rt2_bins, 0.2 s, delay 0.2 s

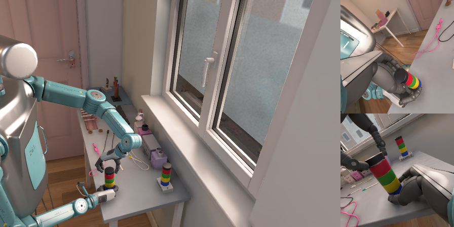R 403 99 14, 18 91 -38, 98 -19 0, 24, tips 14 20 124, 14 73 125, 6 45 63. L 403 101 120, 0 1 -100, 95 -31 0, 51, tips 15 -13 124, 24 -80 125, 6 -79 125. Base. Camera 376 -864 980, 25 84 -49, 97 -23 11

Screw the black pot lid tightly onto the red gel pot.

0 128 128 128 128 128 128 231 128 128 128 128 128 128 128 128 128 128 128 128 129 128 212 120 128 128 128 128 128 128 128 128 128 128 128 128
